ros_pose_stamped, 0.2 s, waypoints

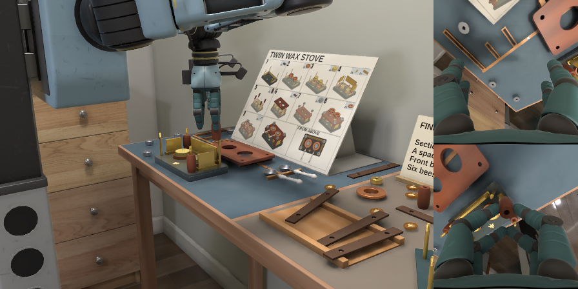R 313 -57 947, 0 -1 -100, -57 -82 1, 14, tips 19 -14 131, 19 16 131, -19 7 128, -19 -5 127. L 464 208 943, 0 0 -100, -63 -78 0, 112, tips 19 66 131, 19 -66 131, -19 -66 131, -19 66 131. Base. Camera -186 -928 1179, 49 83 -27, 85 -52 -3
right_pose: {position: {x: 0.3130, y: -0.0571, z: 0.9470}, orientation: {x: 0.954, y: -0.300, z: 0.003, w: 0.005}}
right_gripper: {position: 0.0143}
right_thumb: {thumb_x: 0.0189, thumb_y: -0.0141, thumb_z: 0.1305}
right_index: {index_x: 0.0186, index_y: 0.0164, index_z: 0.1312}
right_middle: {middle_x: -0.0186, middle_y: 0.0066, middle_z: 0.1275}
right_ring: {ring_x: -0.0186, ring_y: -0.0049, ring_z: 0.1271}
left_pose: {position: {x: 0.4641, y: 0.2084, z: 0.9430}, orientation: {x: -0.943, y: 0.334, z: 0.001, w: 0.002}}
left_gripper: {position: 0.1117}
left_thumb: {thumb_x: 0.0185, thumb_y: 0.0661, thumb_z: 0.1309}
left_index: {index_x: 0.0186, index_y: -0.0664, index_z: 0.1312}
left_middle: {middle_x: -0.0186, middle_y: -0.0662, middle_z: 0.1309}
left_ring: {ring_x: -0.0186, ring_y: 0.0659, ring_z: 0.1312}
base: {forward: 0.0000, left: 0.0000, turn_left: 0.000}

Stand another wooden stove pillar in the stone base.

right_pose: {position: {x: 0.2872, y: 0.0051, z: 0.9556}, orientation: {x: 0.977, y: -0.215, z: -0.001, w: 0.003}}
right_gripper: {position: 0.0000}
right_thumb: {thumb_x: 0.0190, thumb_y: -0.0021, thumb_z: 0.1250}
right_index: {index_x: 0.0186, index_y: -0.0046, index_z: 0.1217}
right_middle: {middle_x: -0.0186, middle_y: -0.0029, middle_z: 0.1231}
right_ring: {ring_x: -0.0186, ring_y: 0.0037, ring_z: 0.1218}
left_pose: {position: {x: 0.4641, y: 0.2086, z: 0.9431}, orientation: {x: -0.943, y: 0.334, z: 0.001, w: 0.002}}
left_thumb: {thumb_x: 0.0185, thumb_y: 0.0655, thumb_z: 0.1310}
left_index: {index_x: 0.0186, index_y: -0.0657, index_z: 0.1314}
left_middle: {middle_x: -0.0186, middle_y: -0.0655, middle_z: 0.1311}
left_ring: {ring_x: -0.0186, ring_y: 0.0658, ring_z: 0.1314}
base: {forward: -0.0001, left: 0.0000, turn_left: 0.000}
